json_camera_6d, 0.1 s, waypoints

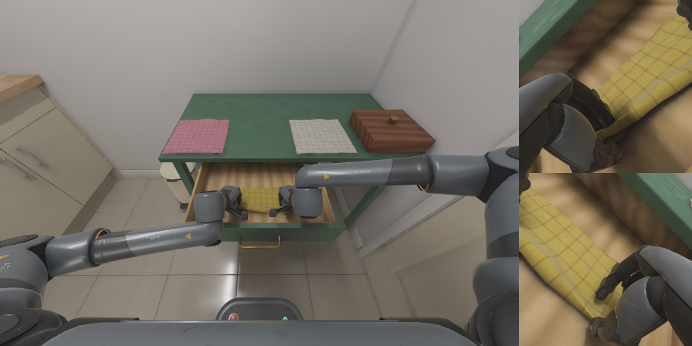R 95 129 653, 0 67 75, -12 -74 66, 11, tips 17 27 124, 25 65 125, 6 44 75, -13 40 67. L -93 129 656, 1 64 77, -16 76 -63, 24, tips 17 -26 123, 25 -67 125, 6 -67 125, -14 -67 121. Base. Head 0 49. Camera 1284, 0 -66 -75
{"right": {"position": [0.095, 0.129, 0.653], "rotation": [-0.993, 0.088, -0.076, -0.116, -0.740, 0.662], "gripper": 0.011, "thumb": [0.017, 0.027, 0.124], "index": [0.025, 0.065, 0.125], "middle": [0.006, 0.044, 0.075], "ring": [-0.013, 0.040, 0.067]}, "left": {"position": [-0.093, 0.129, 0.656], "rotation": [0.987, 0.121, -0.110, -0.163, 0.758, -0.631], "gripper": 0.024, "thumb": [0.017, -0.026, 0.123], "index": [0.025, -0.067, 0.125], "middle": [0.006, -0.067, 0.125], "ring": [-0.014, -0.067, 0.121]}, "base": [0.000, 0.000, 0.000], "head": [-0.001, 0.851]}

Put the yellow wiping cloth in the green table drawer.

{"right": {"position": [0.095, 0.136, 0.645], "rotation": [-0.994, 0.079, -0.073, -0.108, -0.746, 0.657], "gripper": 0.011, "thumb": [0.017, 0.026, 0.124], "index": [0.025, 0.066, 0.125], "middle": [0.006, 0.044, 0.074], "ring": [-0.013, 0.041, 0.066]}, "left": {"position": [-0.092, 0.136, 0.647], "rotation": [0.987, 0.127, -0.104, -0.164, 0.756, -0.633], "gripper": 0.024, "thumb": [0.017, -0.025, 0.123], "index": [0.026, -0.067, 0.124], "middle": [0.006, -0.067, 0.125], "ring": [-0.015, -0.067, 0.121]}, "base": [0.000, 0.000, 0.000], "head": [-0.002, 0.851]}
